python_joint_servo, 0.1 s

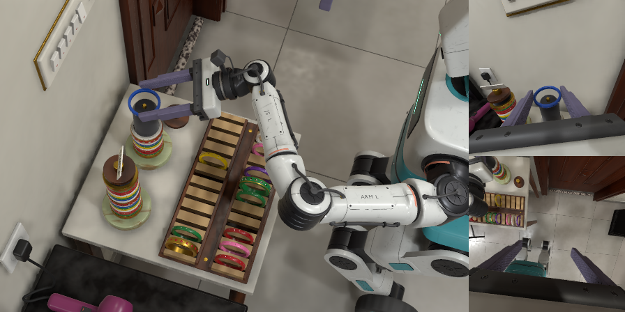R joints 150 12 -116 59 145 -113 45, 408 -109 397, 0 0 -100, 0 -100 0, 128. L joints 106 31 -101 91 33 -80 -91, 714 229 233, 87 35 -34, 37 -93 0, 70. Torso joints 216. Base. Camera 337 941 1531, 10 -45 -89, -94 -33 6
right.servo_j([2.626, 0.218, -2.020, 1.038, 2.533, -1.974, 0.782])
right.gripper.move(0.128)
left.servo_j([1.844, 0.541, -1.757, 1.593, 0.577, -1.402, -1.583])
left.gripper.move(0.070)
torso.move(0.216)
base.move(0.000, 0.000, 0.000)

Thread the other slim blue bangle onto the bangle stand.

left.servo_j([1.838, 0.542, -1.759, 1.593, 0.571, -1.400, -1.577])
left.gripper.move(0.061)
